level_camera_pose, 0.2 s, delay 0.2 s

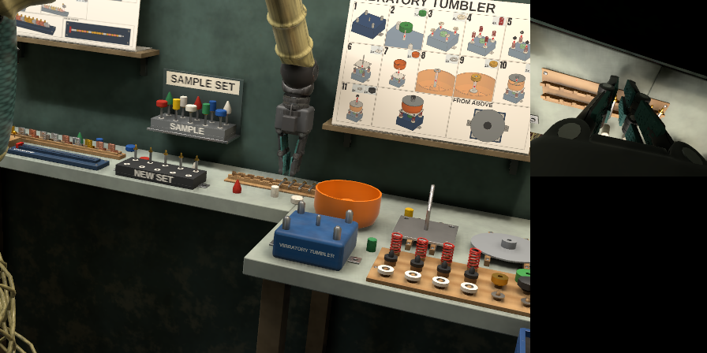R 98 476 1619, -1 100 0, 94 1 -33, 13. Camera 520, 2 30 95, 100 -8 0
R524619655499600500594501467013

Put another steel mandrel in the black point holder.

R524623655
